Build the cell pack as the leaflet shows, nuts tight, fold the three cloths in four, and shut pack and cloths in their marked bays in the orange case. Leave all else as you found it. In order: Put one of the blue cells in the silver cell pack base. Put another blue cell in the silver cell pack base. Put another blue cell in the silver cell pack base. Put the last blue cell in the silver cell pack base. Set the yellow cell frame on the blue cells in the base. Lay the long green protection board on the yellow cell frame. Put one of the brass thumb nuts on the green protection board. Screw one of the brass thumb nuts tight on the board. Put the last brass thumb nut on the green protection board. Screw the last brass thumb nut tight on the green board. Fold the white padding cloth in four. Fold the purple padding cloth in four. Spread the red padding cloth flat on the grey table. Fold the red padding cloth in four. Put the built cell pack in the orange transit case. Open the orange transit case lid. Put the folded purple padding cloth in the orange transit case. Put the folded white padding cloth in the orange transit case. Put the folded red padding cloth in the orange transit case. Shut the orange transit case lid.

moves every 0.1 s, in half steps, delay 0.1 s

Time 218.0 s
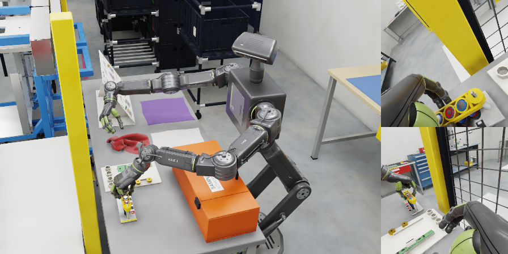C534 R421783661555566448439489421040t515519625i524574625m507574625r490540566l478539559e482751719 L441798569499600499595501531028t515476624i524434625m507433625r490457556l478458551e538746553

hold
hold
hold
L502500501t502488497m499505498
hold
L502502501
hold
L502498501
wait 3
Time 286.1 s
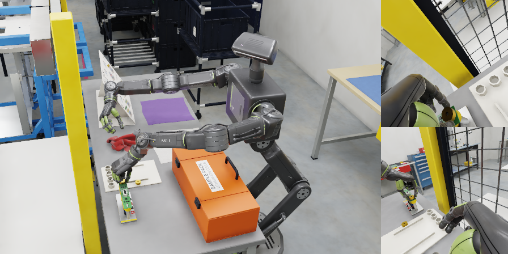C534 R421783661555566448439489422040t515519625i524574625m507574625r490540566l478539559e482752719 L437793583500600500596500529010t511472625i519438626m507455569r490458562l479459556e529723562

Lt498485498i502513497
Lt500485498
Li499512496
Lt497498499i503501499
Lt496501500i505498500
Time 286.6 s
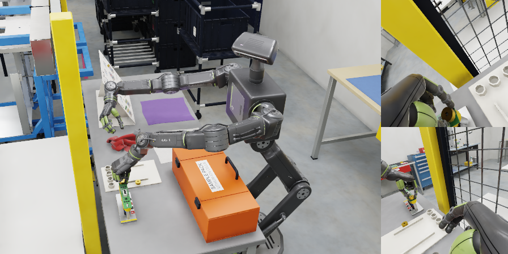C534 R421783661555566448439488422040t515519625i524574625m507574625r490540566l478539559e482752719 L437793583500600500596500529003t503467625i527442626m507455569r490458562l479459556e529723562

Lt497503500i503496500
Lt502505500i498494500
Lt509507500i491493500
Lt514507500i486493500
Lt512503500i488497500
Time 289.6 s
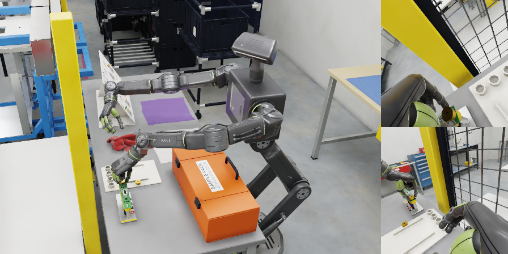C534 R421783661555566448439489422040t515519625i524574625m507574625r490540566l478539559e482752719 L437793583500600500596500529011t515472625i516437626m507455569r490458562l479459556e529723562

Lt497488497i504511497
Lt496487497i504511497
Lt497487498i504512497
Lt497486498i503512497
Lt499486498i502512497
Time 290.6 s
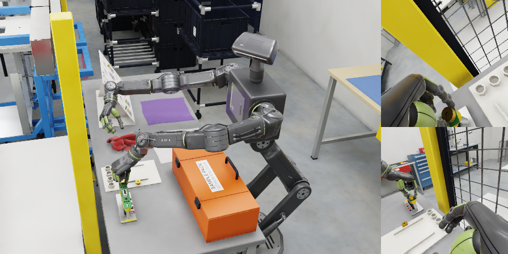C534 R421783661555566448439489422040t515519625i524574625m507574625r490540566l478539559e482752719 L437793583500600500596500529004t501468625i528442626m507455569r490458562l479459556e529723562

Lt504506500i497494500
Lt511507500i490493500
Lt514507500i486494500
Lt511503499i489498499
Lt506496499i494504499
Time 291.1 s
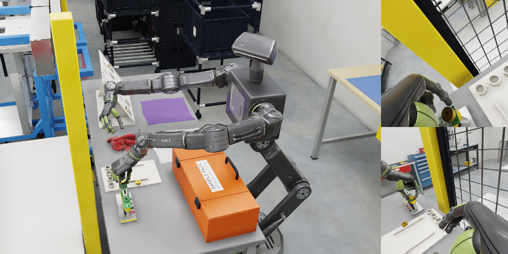C534 R421783661555566448439489421040t515519625i524574625m507574625r490540566l478539559e482752719 L437793583500600500596500529014t509474625i521434626m507455569r490458562l479459556e529723562

Lt503490498i499510498
Lt502487498i501512498
Lt499489498i502511498
Lt498489498
Lt497488498i503511497
Lt497488498i504511497
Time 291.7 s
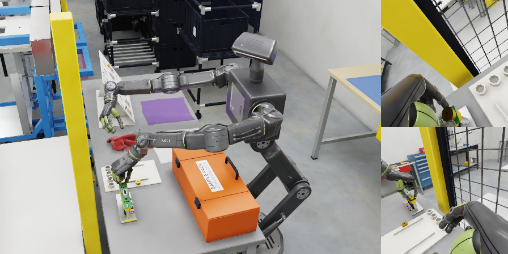C534 R421783661555566448439489422040t515519625i524574625m507574625r490540566l478539559e482752719 L437793583500600500596500529011t514472624i516437626m507455569r490458562l479459556e529723562

Lt497487498i505512497
Lt497486498i504512497
Lt498485498i503513497
Lt499485498i501513497
hold
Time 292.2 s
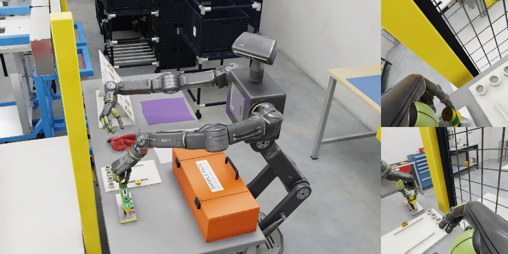C534 R421783661555566448439489422040t515519625i524574625m507574625r490540566l478539559e482752719 L437793583500600500596500529006t506469625i524440626m507455569r490458562l479459556e529723562

Lt497498499i503501499
Lt496501500i504498500
Lt497502500i504497500
Lt501505500i499495500
Lt508507500i492493500
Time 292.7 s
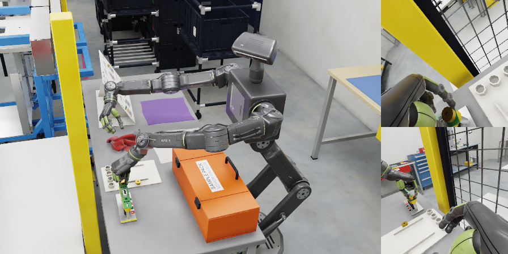C534 R421783661555566448439489422040t515519625i524574625m507574625r490540566l478539559e482752719 L437793583500600500596500529005t499468625i530441626m507455569r490458562l479459556e529723562

Lt513507500i487493500
Lt514505500i488495500
Lt509499499i493502499
Lt504492498i497508498
Lt501488498i500513498
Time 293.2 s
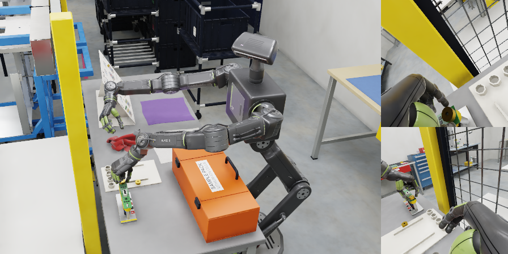C534 R421783661555566448439489421040t515519625i524574625m507574625r490540566l478539559e482752719 L437793583500600500596500529015t515475624i516433626m507455569r490458562l479459556e529723562

Lt499488498i502512498
Lt498489498
hold
Lt498488498i503511497
Lt497488497i503511496
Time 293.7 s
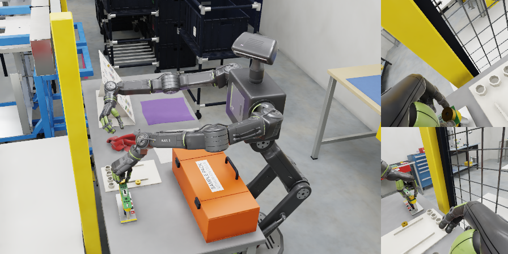C534 R421783661555566448439489422040t515519625i524574625m507574625r490540566l478539559e482752719 L437793583500600500596500529011t514472624i516438626m507455569r490458562l479459556e529723562

Lt497487497i504511496
Li503512496
Lt499486498i503512497
Lt500486498
Lt497497500i502501500
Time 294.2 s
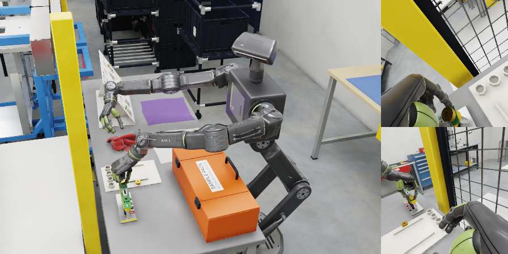C534 R421783661555566448439489422040t515519625i524574625m507574625r490540566l478539559e482752719 L437793583500600500596500529008t508471624i523439626m507455569r490458562l479459556e529723562

Lt497501500i503498500
Lt497503500i503497500
Lt499503500i500496500
Lt504504500i495495500
Lt509505500i491495500
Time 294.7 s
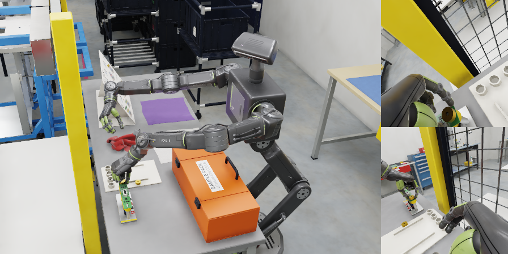C534 R421783661555566448439489422040t515519625i524574625m507574625r490540566l478539559e482752719 L437793583500600500596500529010t503472625i528437626m507455569r490458562l479459556e529723562

Lt511504500i490497500
Lt508500499i493501499
Lt505494499i497506499
Lt502488498i500512498
Lt501487498i501512498
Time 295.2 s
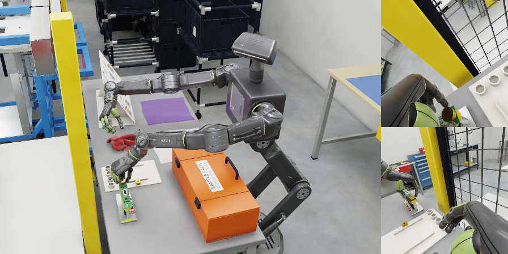C534 R421783661555566448439489421040t515519625i524574625m507574625r490540566l478539559e482752719 L437793583500600500596500529014t515474624i516435625m507455569r490458562l479459556e529723562

Lt498489498i501511498
Li502510497
hold
hold
Lt499489497i502510497
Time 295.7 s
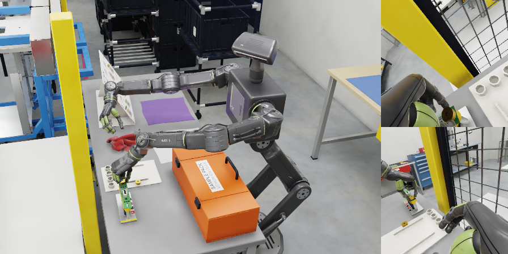C534 R421783661555566448439489422040t515519625i524574625m507574625r490540566l478539559e482752719 L437793583500600500596500529010t514472624i516438626m507455569r490458562l479459556e529723562

Li502510497
Lt499489497
Li502510497
hold
Lt499501500i501498500
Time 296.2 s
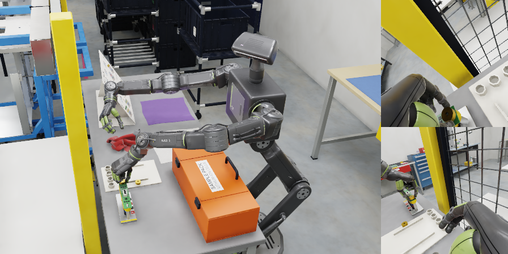C534 R421783661555566448439489422040t515519625i524574625m507574625r490540566l478539559e482752719 L437793583500600500596500529010t512472624i518438626m507455569r490458562l479459556e529723562

Lt499504500i501495500
hold
Lt501503500i499497500
Lt503502500i497498500
Lt504501500i496499500
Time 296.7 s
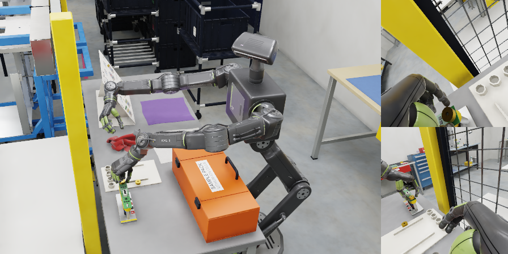C534 R421783661555566448439489421040t515519625i524574625m507574625r490540566l478539559e482752719 L437793583500600500596500529016t511475624i519433626m507455569r490458562l479459556e529723562

Lt504499500i497501500
Lt503495499i499505499
Lt501490499i500510499
Lt501487498i501513498
Lt498489498
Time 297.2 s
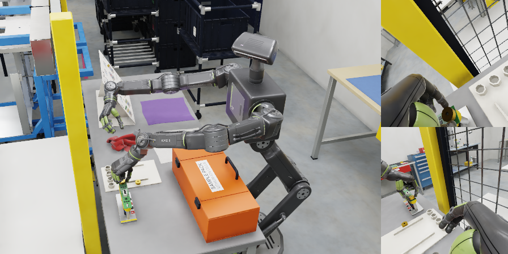C534 R421783661555566448439489421040t515519625i524574625m507574625r490540566l478539559e482752719 L437793583500600500596500529012t516473624i516436625m507455569r490458562l479459556e529723562

Li502511497
hold
Lt499489498
hold
hold
Li502510497
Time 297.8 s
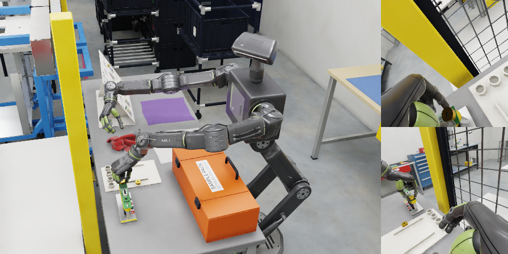C534 R421783661555566448439489422040t515519625i524574625m507574625r490540566l478539559e482752719 L437793583500600500596500529010t514472625i516438626m507455569r490458562l479459556e529723562

Lt499489497
hold
Lt502490497i501508497
Lt501496499i500502499
Lt500503500i500496500
Lt500504500i500495500
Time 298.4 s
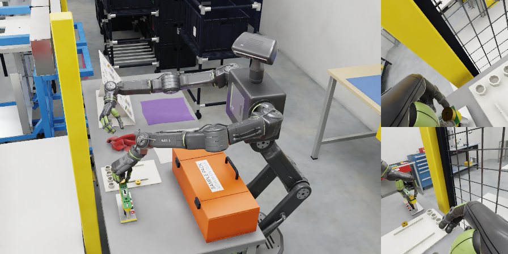C534 R421783661555566448439489422040t515519625i524574625m507574625r490540566l478539559e482752719 L437793583500600500596500529011t514472624i517437626m507455569r490458562l479459556e529723562

hold
Lt501502500i499498500
Lt502501500
hold
Lt500499500m500500501
Li499499500m499501505r500502503l500501502
Lt500499500r500502504l500502503
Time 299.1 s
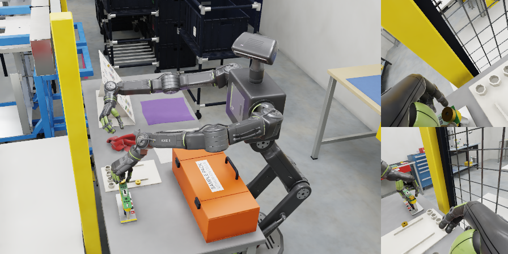C534 R421783661555566448439489421040t515519625i524574625m507574625r490540566l478539559e482752719 L437793583500600500596500529017t515476624i516432626m507455569r490458562l479459556e529723562

hold
L502500499l500500502
Lm500500501
L502500499
hold
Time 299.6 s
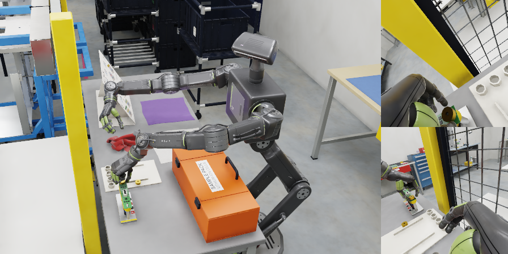C534 R421783661555566448439489422040t515519625i524574625m507574625r490540566l478539559e482752719 L437793583500600500596500529016t515475624i515431626m506457574r490460566l478461559e529724562

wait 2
Lt500495500i500506500
hold
Lt500499500i500506500
Lt500501500i500506500
Lt500497499i500503499
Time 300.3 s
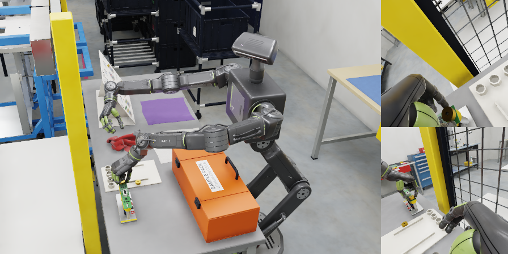C534 R421783661555566448439489422040t515519625i524574625m507574625r490540566l478539559e482752719 L437793583500600500596500529012t515474625i515436626m506457574r490460566l478461560e529724562

Lt501492498i501506498m500500499r500500499l501500499
Lt501490498m500500497r500500497l501500497
hold
Li501506498m500500497r500500497
Lm500500497r500500497l500500498
Li501507498m500500497l500500498
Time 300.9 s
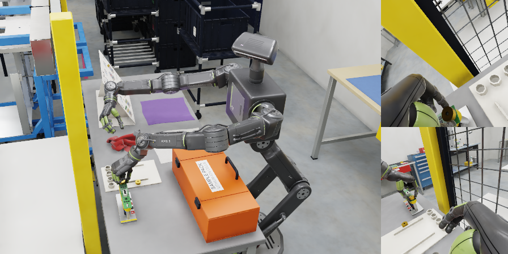C534 R421783661555566448439489421040t515519625i524574625m507574625r490540566l478539559e482752719 L437793583500600500596500529011t515473624i516438625m506456571r490460562l479461556e529724562

Lm500500497r500500497l500500498
Lm500500497l500499498
Lt501491498m500500497r500499498
Lm500500497r500499498l500499498
Li501507498m500499498
Lm500499498r500499498
Lt501490498i501508498l500499499
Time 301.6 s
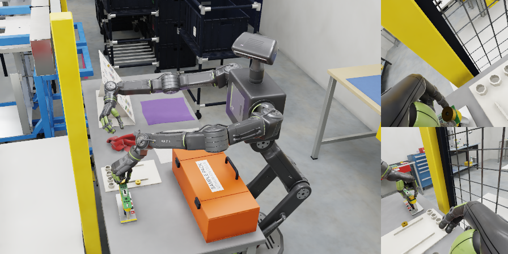C534 R421783661555566448439489422040t515519625i524574625m507574625r490540566l478539559e482752719 L437793583500600500596500529011t515473624i516438625m506455565r490459558l478459552e529724562

hold
Lr499499499
Lm500500499
Ll500500499
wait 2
Lt501496499i501504499m500500501r500500501l500500501
Lt500504500i500496500m500500502r500501502l500500502
Lt500505500i500495500m500500503r500501503l501501503
Li499496500m500500503
Lt501502500m500500503r500500502
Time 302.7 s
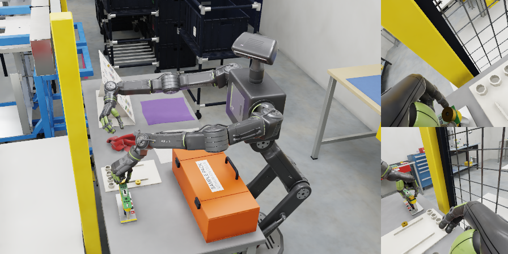C534 R421783661555566448439489422040t515519625i524574625m507574625r490540566l478539559e482752719 L437793583500600500596500529016t515476625i516435625m506455565r490459558l478459553e529724562

Lt502500500r500500502l500500501
Lt502499500i500501500m500500502l500500501
Lt501495499i500505499l500500501
Lt500490499i501511499r500500501l500500501
Lt500487498i502513498m500500501
Lt498489498i502511498
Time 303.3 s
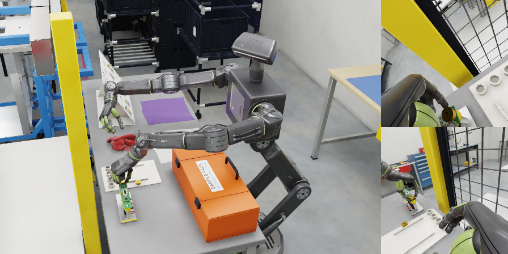C534 R421783661555566448439489421040t515519625i524574625m507574625r490540566l478539559e482752719 L437793583500600500596500529013t517474624i515437625m506455568r490459561l478459555e529724562

Lt497489498r500500501l501500501
Lt496489498i502510497
Lt496488498i504511497m500500501
Lt495487498i505511497
Lt496486498i505512497
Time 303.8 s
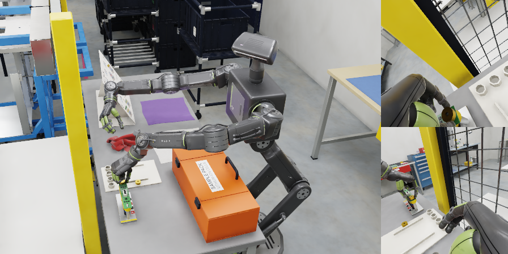C534 R421783661555566448439489422040t515519625i524574625m507574625r490540566l478539559e482752719 L437793583500600500596500529011t512473625i519438626m506456570r490459563l478459556e529724562

Lt496485498i503513497
Li501513496
Lt501486498
Lt496498500i503502500
Lt495501500i505499500
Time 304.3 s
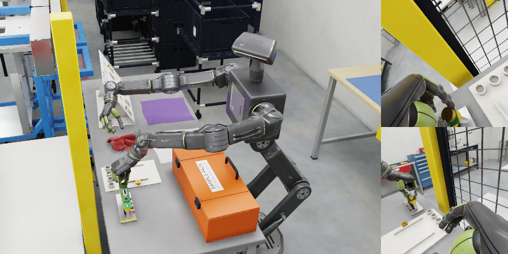C534 R421783661555566448439488422040t515519625i524574625m507574625r490540566l478539559e482752719 L437793583500600500596500529003t503468625i527443626m506456570r490459563l478459556e529724562

Li504498500
Lt501505500i500495500
Lt508507500i492492500
Lt514508500i486492500
Lt515506500i486495500
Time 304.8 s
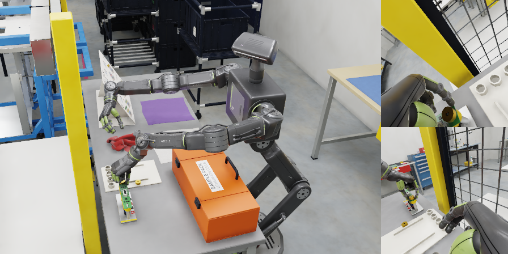C534 R421783661555566448439489421040t515519625i524574625m507574625r490540566l478539559e482752719 L437793583500600500596500529012t504473625i526437626m506456570r490459563l478459556e529724562

Lt510500499i492501499
Lt505493498i498508498
Lt501488498i501512498
Lt498488498i501512498
hold
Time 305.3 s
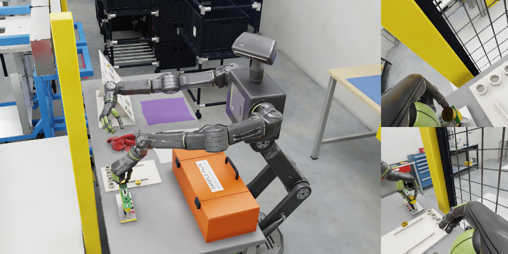C534 R421783661555566448439489422040t515519625i524574625m507574625r490540566l478539559e482752719 L437793583500600500596500529012t516473624i516438625m507456570r490459563l478459556e529724562

Lt497489498i502510497
Lt497489498i504511497
Lt496488498i505511497
Lt495486498i505512497
Lt496485498i504512497
Lt498485498i503513497
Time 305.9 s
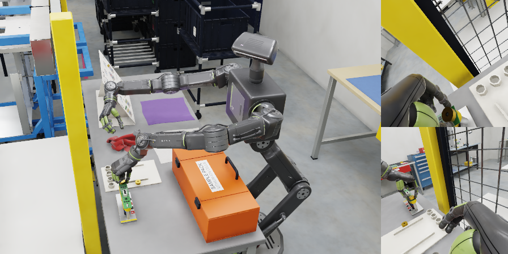C534 R421783661555566448439489422040t515519625i524574625m507574625r490540566l478539559e482752719 L437793583500600500596500529010t510472625i521439626m506456570r490459563l478459556e529724562

Lt500485498i501513496
Lt496497499i503503499
Lt496500500i503500500
Lt495502500i504498500
Lt498503500i501496500
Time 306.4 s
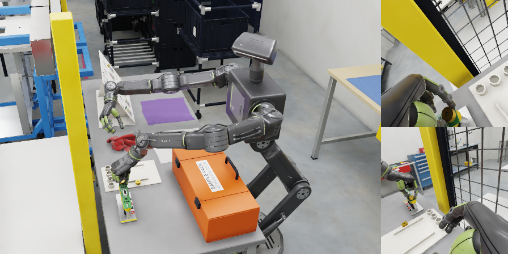C534 R421783661555566448439489422040t515519625i524574625m507574625r490540566l478539559e482752719 L437793583500600500596500529003t501468624i529443626m506456570r490459563l478459556e529724562

Lt505507500i495493500
Lt513508500i488492500
Lt516507500i485494500
Lt512502500i489498500
Lt507496499i496505499
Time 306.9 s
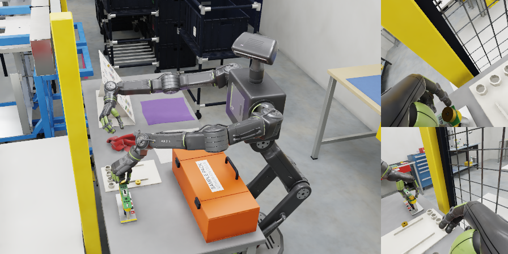C534 R421783661555566448439489421040t515519625i524574625m507574625r490540566l478539559e482752719 L437793583500600500596500529016t510476625i520434626m506456570r490459563l478459556e529724562

Lt502489498i500511498
Lt501487497i502513497
Lt498489498
L502498501t497489498
Lt497489498i503510497
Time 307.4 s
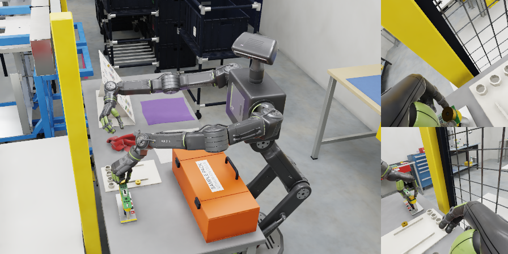C534 R421783661555566448439489422040t515519625i524574625m507574625r490540566l478539559e482752719 L437793583500600500596500529011t515473624i516438625m507456570r490459563l478459556e529724562

Lt496488498i504511497
Lt496487498i505512497
Lt496486498i505512497
Lt497485498i503513497
Lt499485498i501513497
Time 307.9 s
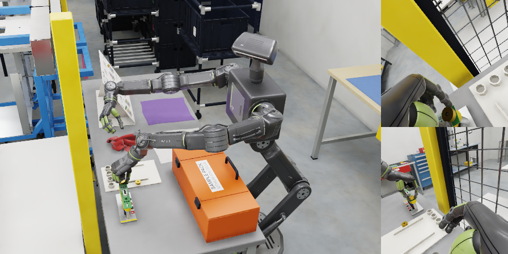C534 R421783661555566448439489422040t515519625i524574625m507574625r490540566l478539559e482752719 L437793583500600500596500529007t507470625i524440626m506456570r490459563l478459556e529724562

Li499512497
Lt496499500i503501500
Lt495502500i505498500
Lt496503500
Lt502505500i498494500
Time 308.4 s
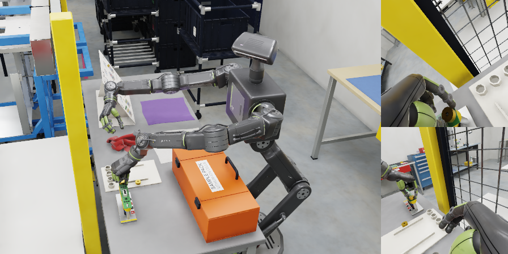C534 R421783661555566448439489422040t515519625i524574625m507574625r490540566l478539559e482752719 L437793583500600500596500529004t499468625i531442626m506456570r490459563l478459556e529724562

Lt510508500i491492500
Lt515508500i485492500
Lt514504499i487497499
Lt509498499i493503499
Lt504491498i499509498
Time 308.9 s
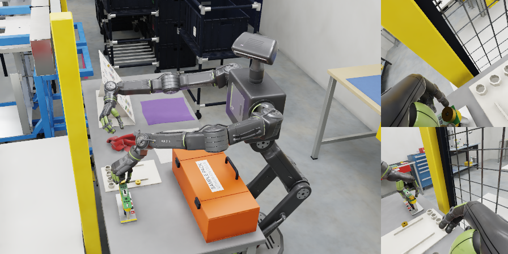C534 R421783661555566448439489421040t515519625i524574625m507574625r490540566l478539559e482752719 L437793583500600500596500529016t514476625i516434625m507456570r490459563l478459556e529724562

Lt501488498i501512498
Lt498489498i501511498
hold
Lt497489498i503511497
Lt496488498i504511497
Lt496487498i505511497
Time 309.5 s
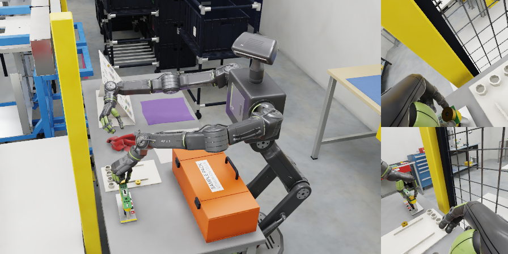C534 R421783661555566448439489422040t515519625i524574625m507574625r490540566l478539559e482752719 L437793583500600500596500529011t514473624i516438626m507456570r490459563l478459556e529724562

Lt496486498i505512497
Lt497486498i504513497
Lt498485498i502513496
Li500513496
Lt496497500i503502500
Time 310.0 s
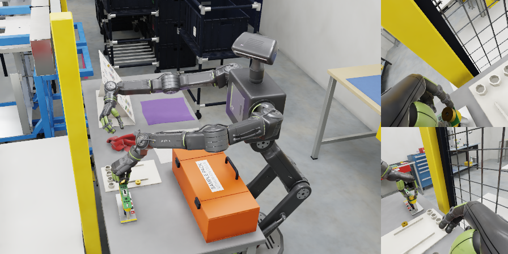C534 R421783661555566448439489422040t515519625i524574625m507574625r490540566l478539559e482752719 L437793583500600500596500529005t504469625i526442626m506456570r490459563l478459556e529724562

Lt496500500i505499500
Lt495502500i504498500
Lt500504500i501496500
Lt507508500i494493500
Lt514508500i487492500
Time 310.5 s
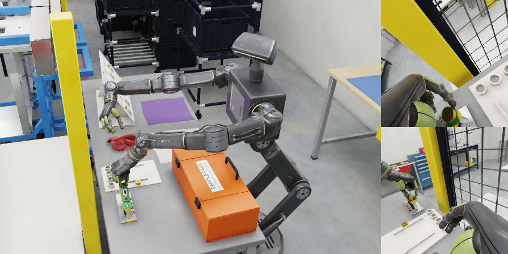C534 R421783661555566448439489421040t515519625i524574625m507574625r490540566l478539559e482752719 L437794583500600500596500529006t498469625i531441626m506456570r490459563l478459556e529724562

Lt515507500i485494500
Lt511501499i490499499
Lt505494499i496506499
Lt502488498i501512498
Lt501488498i502513498
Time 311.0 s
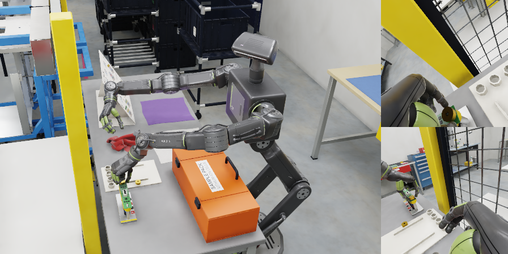C534 R421783661555566448439489421040t515519625i524574625m507574625r490540566l478539559e482752719 L437793583500600500596500529014t516475624i515435625m507456570r490459563l478459556e529724562

Lt498489498
L502498501t497489498
Lt496489498i503511497
Lt496488497i504511496
Lt495487497i505512496
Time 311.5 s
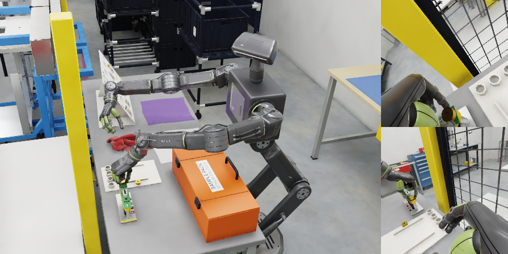C534 R421783661555566448439489422040t515519625i524574625m507574625r490540566l478539559e482752719 L437793583500600500596500529011t513473625i517438626m507456570r490459563l478459556e529724562

Lt496486498i504512496
Lt497485499i503513497
Li501513497
Lt502487498
Lt496499500i504501500
